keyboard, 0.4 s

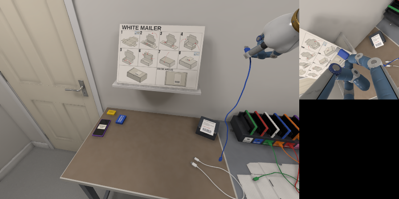R 327 137 434, 1 67 74, -1 74 -67, 11, tips 0 27 99, 6 3 144, -6 3 144. Base. Camera 720, 0 60 80, 100 0 0

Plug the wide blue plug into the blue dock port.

> d1 x2
